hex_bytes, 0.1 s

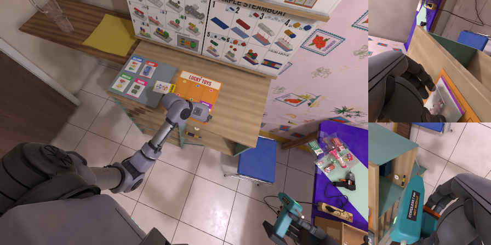R 351 602 -99, -79 2 61, 8 99 8, 44, tips 15 20 124, 23 79 125, 5 79 125, -13 72 122, -33 73 109. L 88 720 323, 23 86 45, -89 1 45, 37, tips 16 -18 125, 23 -71 125, 5 -67 125, -12 -43 55, -28 -40 51. Base. Camera 744, 0 93 36, 100 0 0

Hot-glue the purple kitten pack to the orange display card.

80080080080080080094B8008008008008008008008008008008008008008008007FB7FF7F88008008009B5800800800800800800800800800800800800800800800800800800
